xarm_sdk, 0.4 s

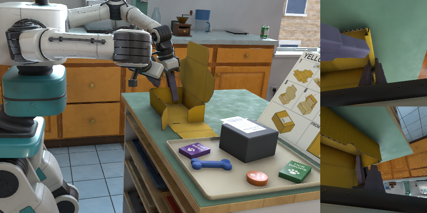R 471 47 95, 46 67 -58, -75 64 16, 0. L 552 68 32, 27 2 -96, -9 100 0, 9. Base. Camera 187 -1207 433, 22 92 -32, 97 -22 6
right.set_servo_cartesian([471.2, 46.7, 95.0, 165.0, 53.0, -142.6])
right.set_gripper_position(0)
left.set_servo_cartesian([552.4, 67.9, 31.5, -180.0, 15.7, -174.8])
left.set_gripper_position(57)
base.move(0.0, 0.0, 0.0)

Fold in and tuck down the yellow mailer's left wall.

right.set_servo_cartesian([475.2, 50.3, 72.2, 163.9, 53.6, -142.2])
right.set_gripper_position(3)
left.set_servo_cartesian([552.2, 67.0, 22.9, -179.6, 15.0, -175.1])
left.set_gripper_position(43)
base.move(0.0, -0.1, 0.0)
